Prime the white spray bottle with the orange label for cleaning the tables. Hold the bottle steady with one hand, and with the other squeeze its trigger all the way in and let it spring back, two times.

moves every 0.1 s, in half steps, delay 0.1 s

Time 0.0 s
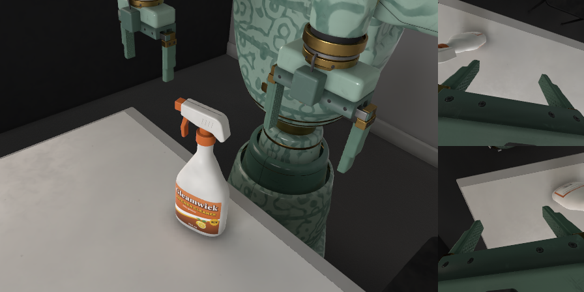C539 R468597423500600501573500432110e430541485 L532583351500600500573500432110e603541349

hold
R500500500499500498500
R502498499497502495500 L501500502501504502500
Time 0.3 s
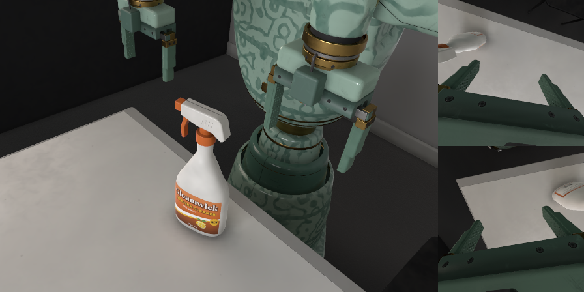C539 R468597423500600501573500432110e430541485 L532583351500600500573500432110e603541349

R504498500493504488500 L501502502500508504500
R508500497490504480500 L501504502502512506500
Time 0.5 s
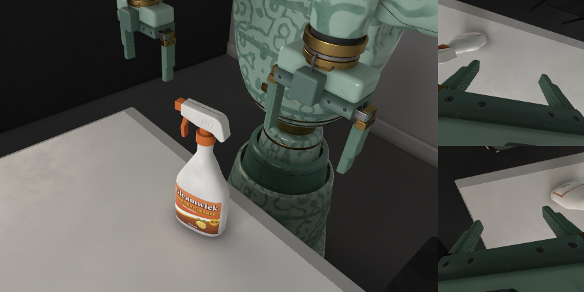C539 R468597423503600499573497431110e430542486 L532583351499600500572501431110e603541349

R510500496487506475500 L499506503504514510500
R511498495485508472500 L499508503505516511500
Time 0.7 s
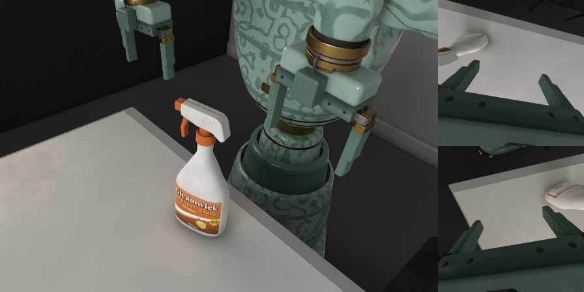C539 R469597423511599495571488431110e428545488 L532584351496600501568504427110e604542349

R513498494483510470500 L500510504505518511500
R512498493483510470500 L500510504503520512500
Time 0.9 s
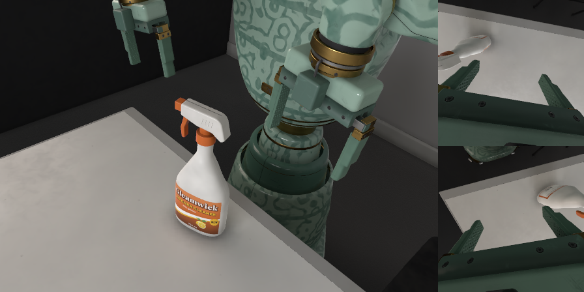C539 R470597422522597488566476429110e427549493 L532585351492600504563508423110e606544349

R512498493483510470500 L499510503503520512500
R512496493482512469500 L499510503502518511500
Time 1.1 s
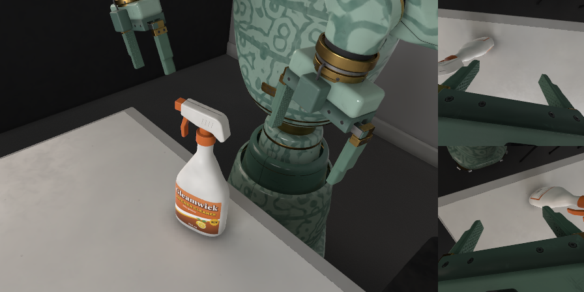C539 R471597421532593481560465428110e426554497 L532586352488599505557511418110e608546350

R510496494482512469500 L499510503503518512500
R510496494483512470500 L500510504503518512500
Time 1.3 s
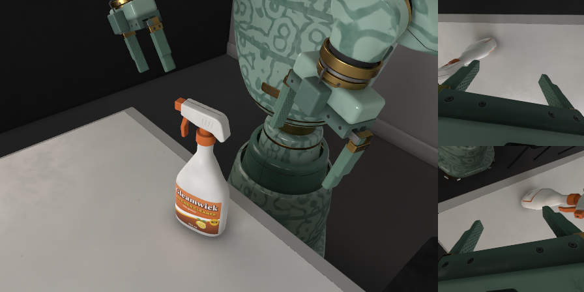C539 R473597420542587473552453428110e426558501 L532587352484598507550514415110e610548350

R512496493483512470500 L500512504503518512500
R514496491483512470500 L499512506503518512500
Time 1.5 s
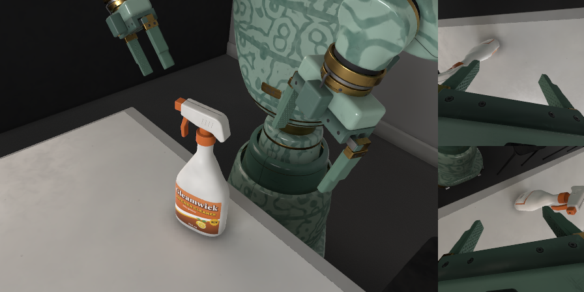C539 R474596419550580466543444429110e426562506 L532588352480598510543518412110e612550350

R511496491483514470500 L498512504501518513500
R511496491485514469500 L498510504501516513500
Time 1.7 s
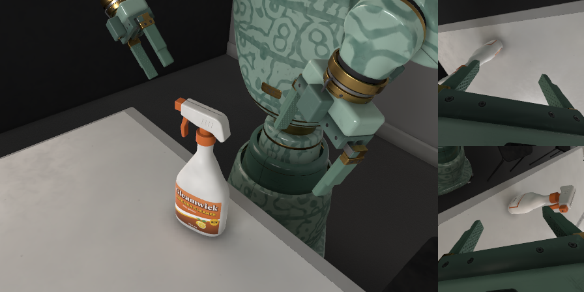C539 R475596418557571459532435431110e427567509 L531590353476596512536520409110e614552351

R511496491485514469500 L499512506503516512500
R511496491485516472500 L499514506502518515500
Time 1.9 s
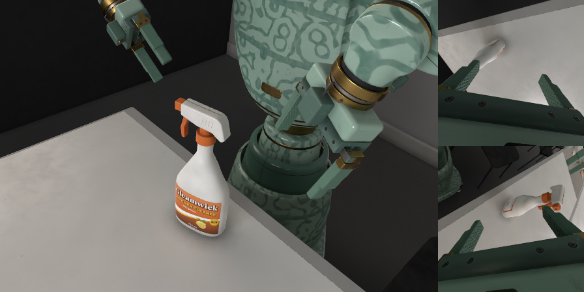C539 R476595417562562452521428434110e428571513 L531591353472595514529523407110e616553352

R511496491486516471500 L498514504502518515500
R512496490486516471500 L499512506501516513500
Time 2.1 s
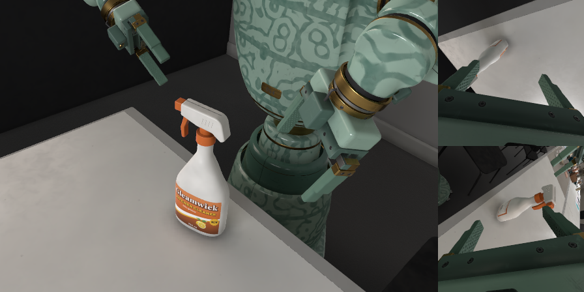C539 R477595416565552445508423437110e429574516 L531593353468593517521525405110e618555352

R511498488486518471500 L497512507501516513500
R511498488486518471500 L497514507501516516500
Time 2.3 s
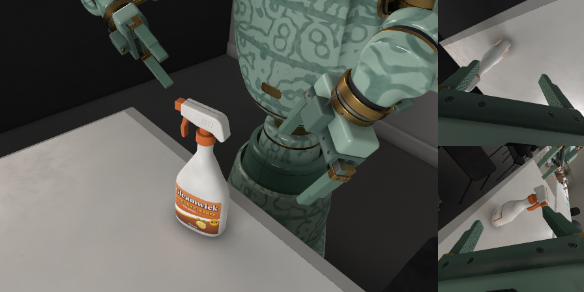C539 R479595415567542438496420441110e431578519 L531594354465591520514526405110e620556353

R511498491489518471500 L498516504501516516500
R512498490489520471500 L497516507501516516500
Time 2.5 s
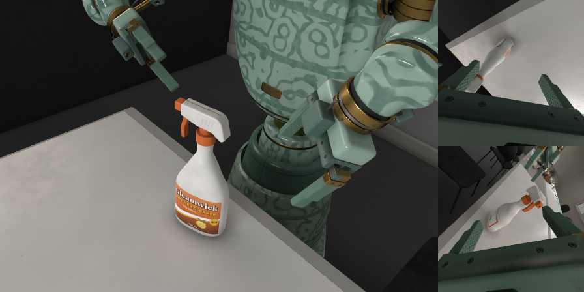C539 R480595413566531432482418445110e433582522 L530596355460589523506527404110e622557354

R511498488489520471500 L495516508501514516500
R511498488491520470500 L497516507501514516500
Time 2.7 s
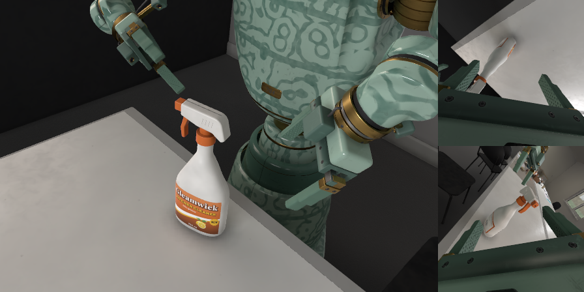C539 R481594412564521426469419450110e436586524 L530598355457586525499527404110e623559355

R511500488492520472500 L497518507501514516500
R512500485492520472500 L494518506501514516500
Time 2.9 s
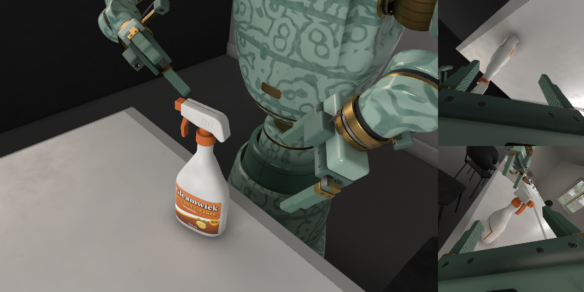C539 R482594411560512421457421456110e438591526 L529600356453584528492527404110e625560356

R512502485492522472500 L494518506502514518500
R511502488495522473500 L494520509500512519500
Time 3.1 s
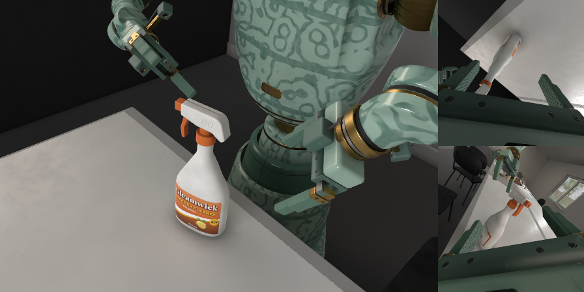C539 R484594409554503416445426462110e441595526 L528602356449580531484527405110e626561356

R513502487495522473500 L494520509500512519500
R515504486495524473500 L494520509500512519500
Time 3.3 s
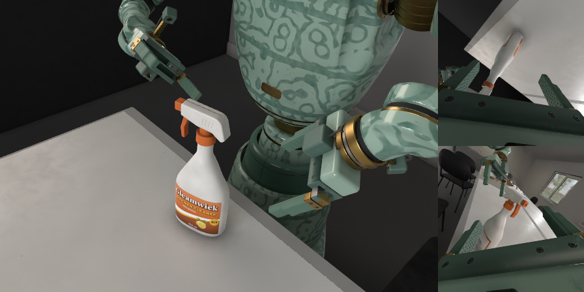C539 R485595408547497412435431468110e445599527 L528605357445577533478525406110e627562357

R515506483497524473500 L493522507500510519500
R515506483499524472500 L491522508500510519500
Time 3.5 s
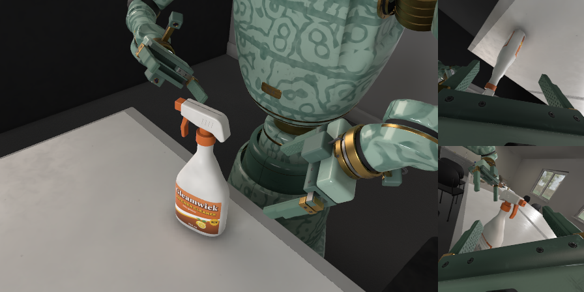C539 R486595406537491408425438476110e448603527 L527607358442573536472524407110e628564358

R514506484499524472500 L492524510498510520500
R515508486500524474500 L492524510498508520500
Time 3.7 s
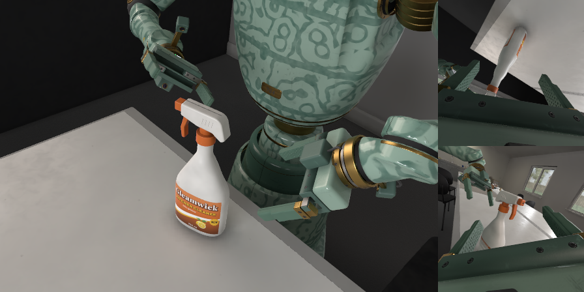C539 R488596404528487405417447483110e448604525 L526610359438568539467522408110e629565358

R516510485501524476500 L490524511499508522500
R517510482503524475500 L490524511499508522500
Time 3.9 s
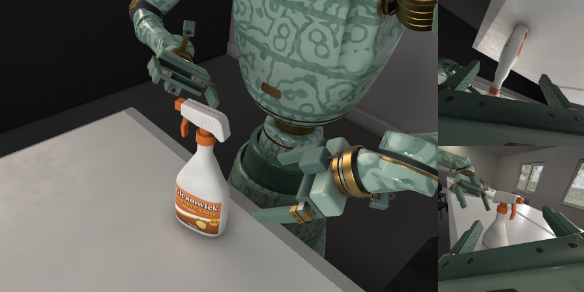C539 R490597402518485403411455491110e450606522 L525613360434564540462518409110e629567359

R517512482504524473500 L489526509500506522500
R518514484504524473500 L489526509500504522500
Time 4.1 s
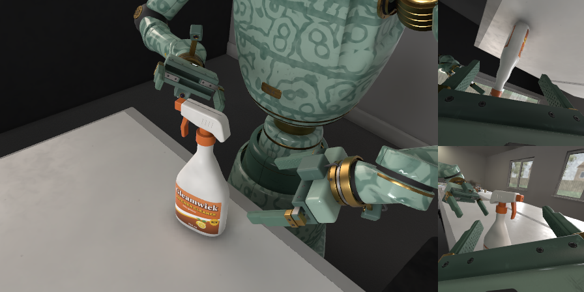C539 R491598400507485401406465499110e454611520 L524615361430558542458515410110e629569360

R521514484506524475500 L489526509498504520500
R520514483507524474500 L488526510499504522500
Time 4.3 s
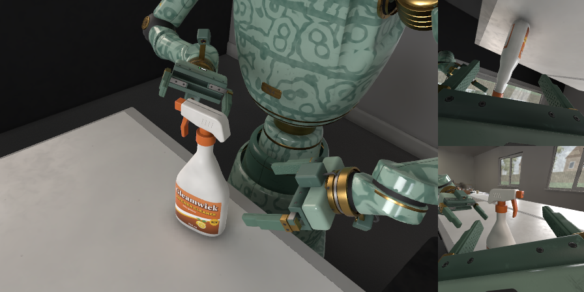C539 R493599398496486401404474507110e460616517 L522619362427552543456511411110e629572360

R520516483507524474500 L488528510501502521500e495528508
R523514483508524476500 L488526510501502521500e494528509
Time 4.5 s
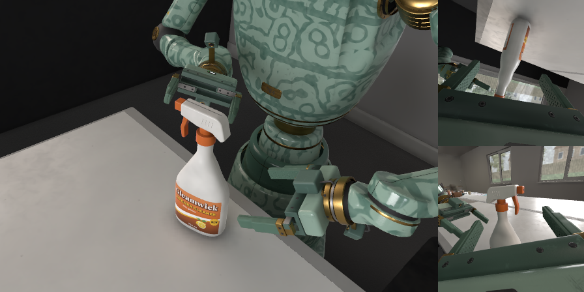C539 R495601396486490401403484515110e467620513 L521622363423546544453508412110e629575361

R521512484508520479500 L489524509500500519500e495532510
R516512488505516482500 L491520508498500515500e497534514
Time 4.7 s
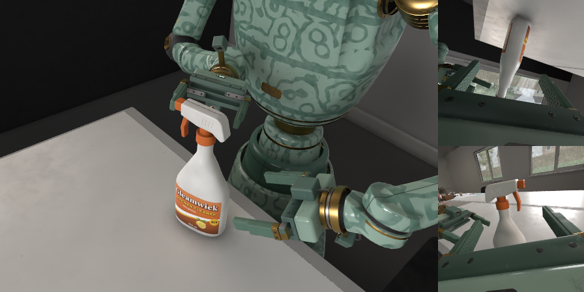C539 R498603394477495403403492524110e476624510 L520624364420540545452504412110e628578362

R511510491503512486500 L493514507499500510500e499530513
R508504495502508492500 L496508505500500507500e499520510
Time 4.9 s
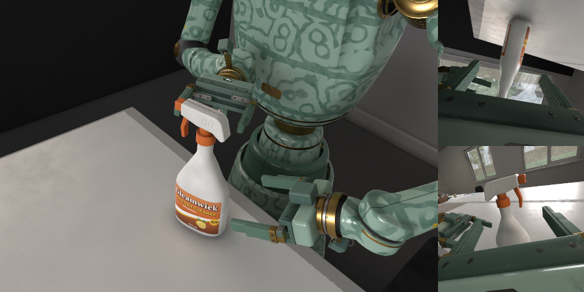C539 R499604393471498404404498529110e483627508 L519627365418536545452501412110e627582364

R506502498502504496500 Le500512507
hold
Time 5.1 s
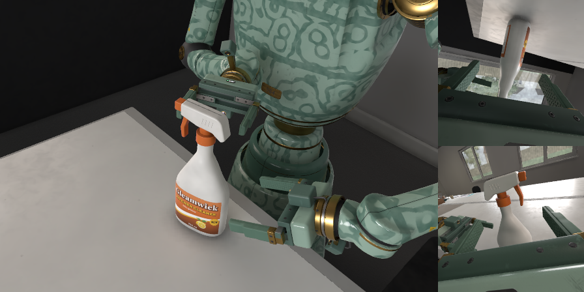C539 R500605392469499405405500531110e487628506 L518628365418534545452500412110e627585365

hold
hold
R496498493 L490502504
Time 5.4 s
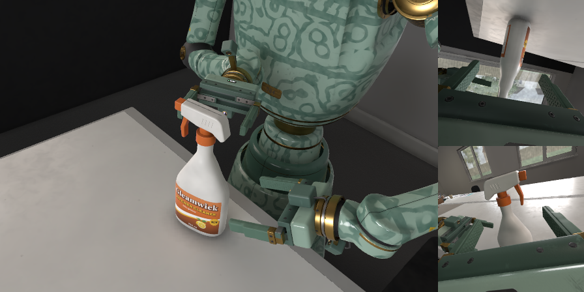C539 R500605392468500405405500532110e488628506 L518628365418534545452500412110e627585365

R493496485 L480504510
R489494471500502500500 L466510517e477532505
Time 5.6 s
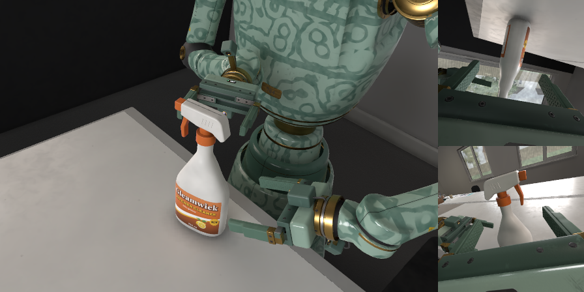C539 R500605392469500405405500531110e488628506 L518628366418534545452500412110e627586365

R486494459 L455514522e465538505
R484496453 L448518526e459532502
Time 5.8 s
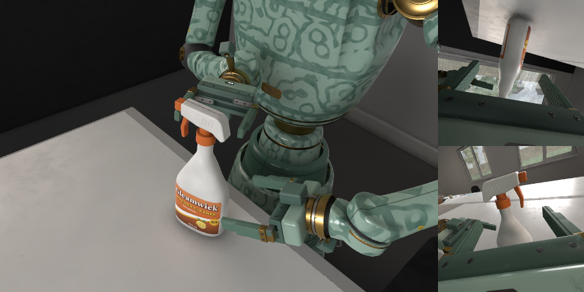C539 R499604389468500405405500532110e488628503 L514629367418534545452500412110e624589365

R483496454500500500490 L447520529500500500488e458528501
R485498457 L452518528
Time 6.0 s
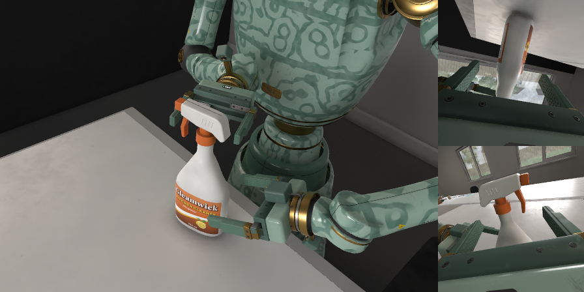C539 R497604383468500405405500532110e487627498 L508631370418534545452500412110e620593366

R487500461500500500483 L458516524500500500471
R490498469 L467512519
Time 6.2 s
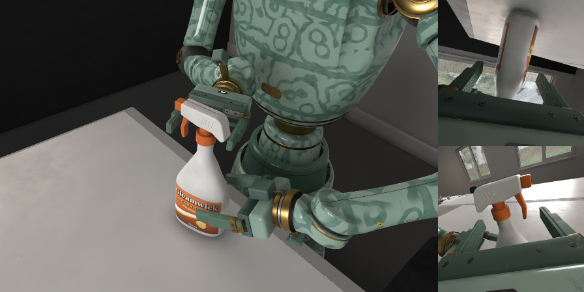C539 R495604378468500405405500532100e486626494 L502633373418534545452500412098e615596366

R491498478500500500494 L475510516500500500494
R493498485 L483506511
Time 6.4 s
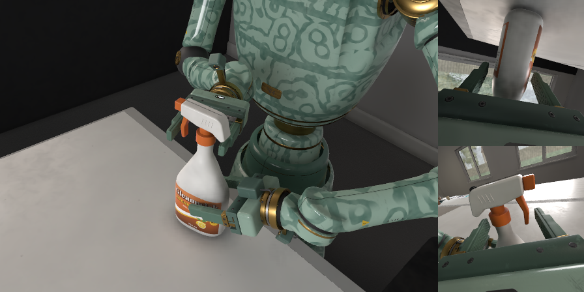C539 R494604374467500405405500533082e486625490 L498635375418534546452500413079e611598366

R497500492 L488502507
R501498497
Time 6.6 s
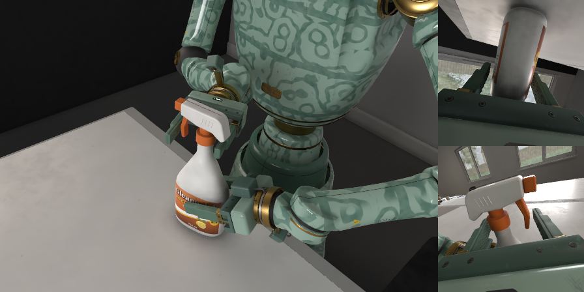C539 R493604373467500405405500533076e486625489 L496636377418534546452500413073e610599367

hold
hold
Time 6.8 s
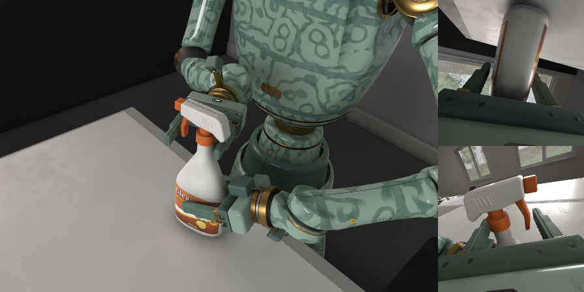C539 R493604372468500405405500532076e486625489 L496636377418534546452500412073e609599367

R500500500500500500494 L501500502500500500479
hold
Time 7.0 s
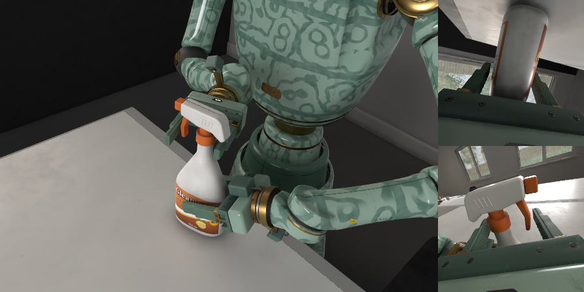C539 R493604372468500405405500532072e486625488 L496636377418534546452500412073e609599367

hold
hold
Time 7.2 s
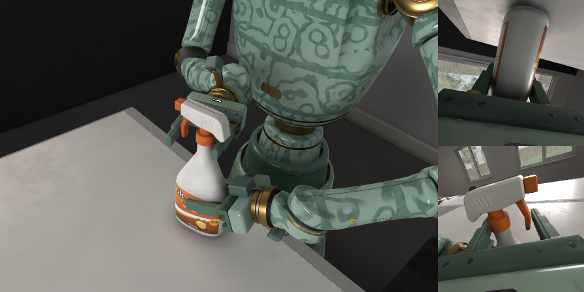C539 R493604372467500405405500533070e486625488 L496636377418534546452500412056e609599367

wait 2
R501500502500500500488
R503500501500500500479
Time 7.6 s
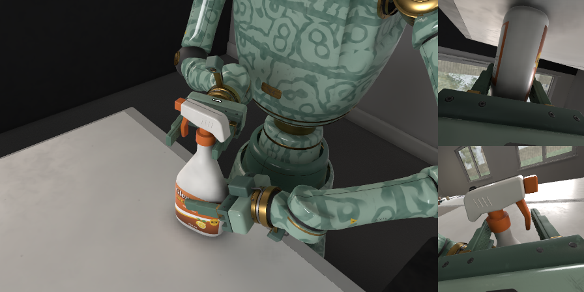C539 R493604372468500405405500532065e486625488 L496636377418534546452500412056e609599367

R503500501500500500500
R502500499500500500490
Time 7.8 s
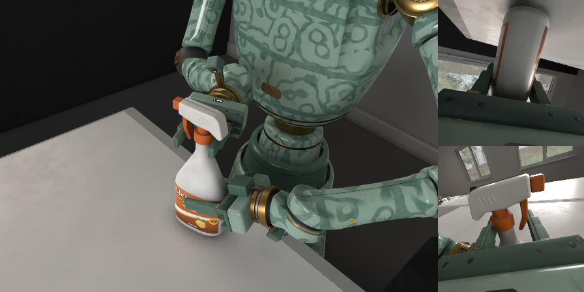C539 R494604372468500405405500532051e486625488 L496636377418534546451500413056e609599367

R504500500
R504498500
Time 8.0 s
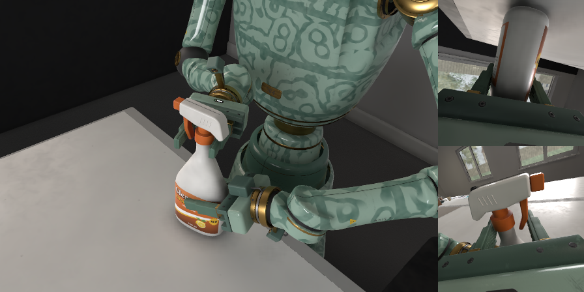C539 R494604372468500405405501532050e486625488 L496636377418533546451500413056e609599367

hold
hold
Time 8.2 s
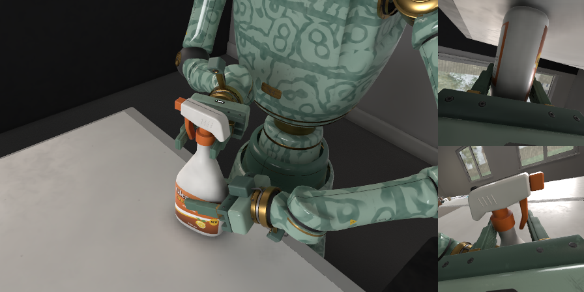C539 R495604371468500405405501532050e487625488 L496636377418533546451500413056e609600367

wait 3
R499494503
hold
hold
L502500499
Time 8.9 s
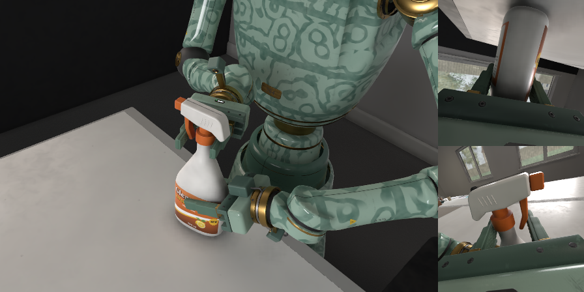C539 R494604372468500405405501532050e487625488 L496636377418533546451500413056e609599367

hold
R499496503499500503510
R498496504499500503506
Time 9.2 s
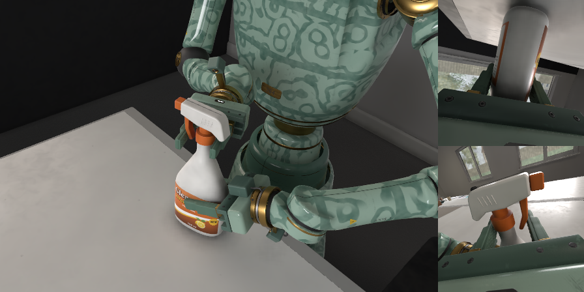C539 R494604371468500405405501532051e487625488 L496636377418534546451500413056e609599367

R498498504501500502511
R493498504
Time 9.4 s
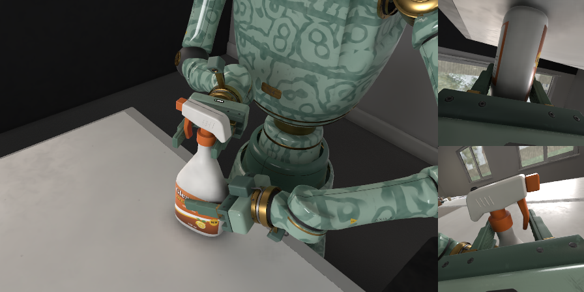C539 R494604372468500405405501532057e486625488 L496636377418534545452500412056e609599367

R496498505 L501500502500500500500
hold
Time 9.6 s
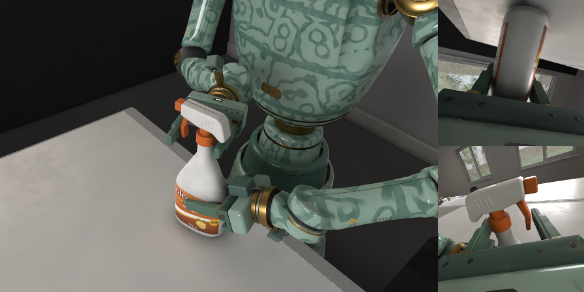C539 R493603372468500405405500532072e486625488 L496636377418534545452500412056e609599367

hold
hold
R500500500
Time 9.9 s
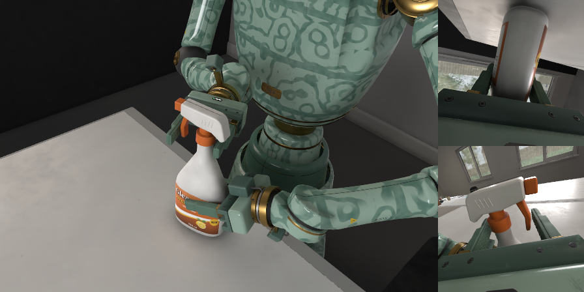C539 R493603372468500405405500532072e485625489 L496636377418534545452500412056e609599367

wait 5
R500500500
hold
R501500502
hold
hold
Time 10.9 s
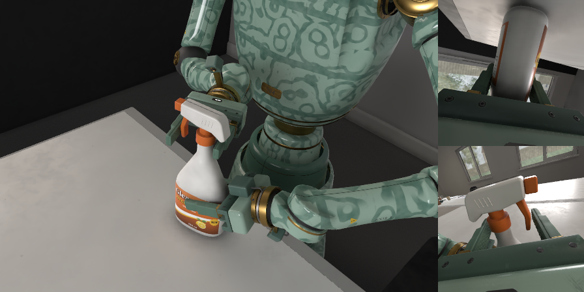C539 R493604372468500405405500532072e485625489 L496636377418534545452500412056e609599367

R500500500500502500487
hold
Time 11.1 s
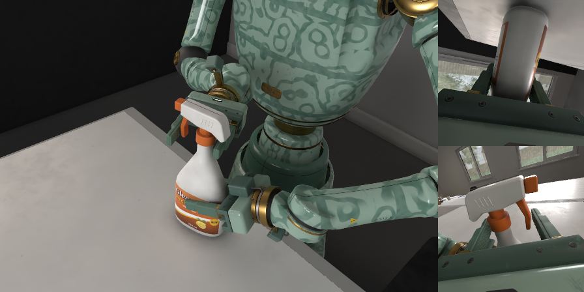C539 R493604372468500405405500532072e485625489 L496636377418534545452500412056e609599367

R502498499500500500500
R500498500
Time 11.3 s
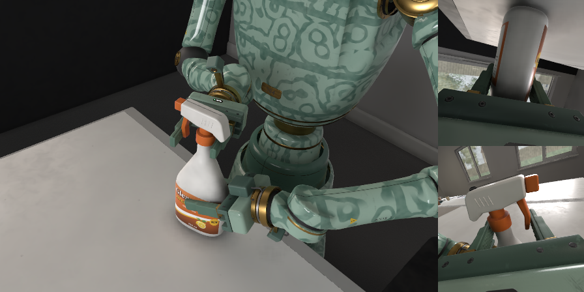C539 R493604372467500405405500533060e486625488 L496636377418534546452500413056e609599367

R501498502500500500490
R503498501
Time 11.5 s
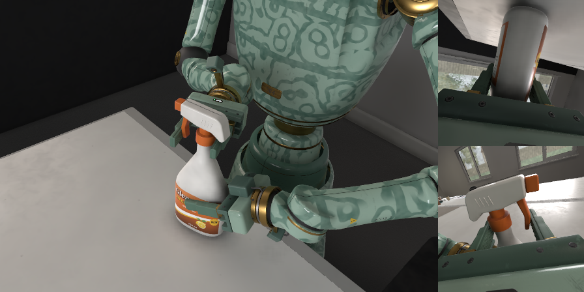C539 R493604372468500405405500532060e486625488 L496636377418534545452500412056e609599367

R502498499501500502490
R504498500
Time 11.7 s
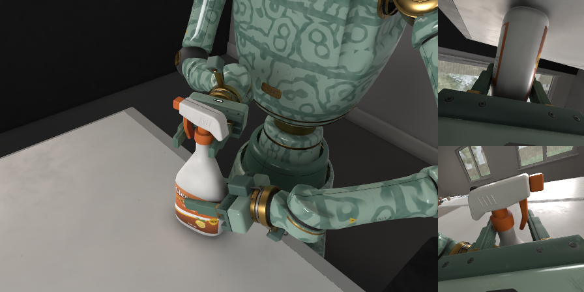C539 R494604372468500405405501532052e486625488 L496636377418534546451500413056e609599367

R504496500
hold
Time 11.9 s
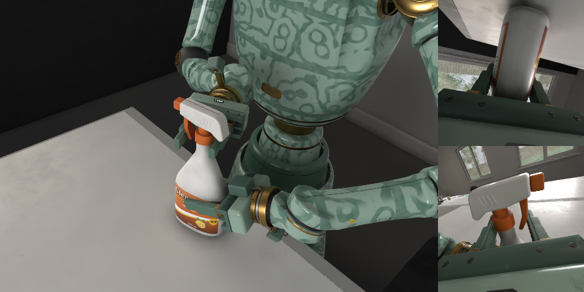C539 R494604372468501405405501532050e486625488 L496636377418533546451500413056e609600367

hold
R501496502498500501490
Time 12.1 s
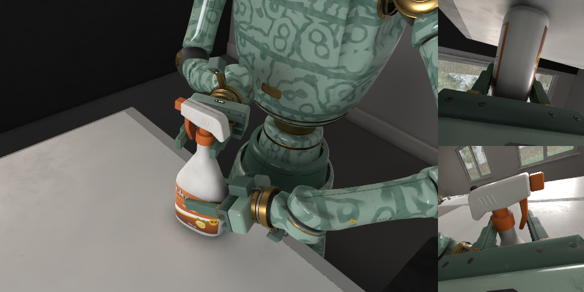C539 R495604372468501405405501532050e487625488 L496636377418534546451500413056e609599367

hold
hold
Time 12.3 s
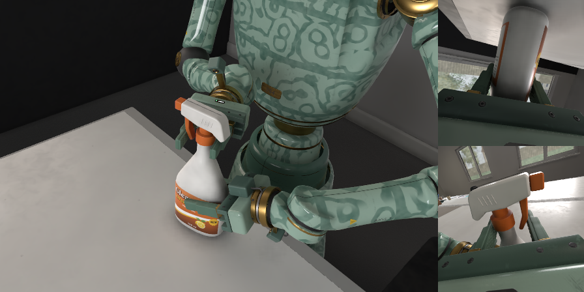C539 R495604372468500405405501532050e487625488 L496636377418534546451500413056e609599367

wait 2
R497496502499502503510
R493496504499502503522
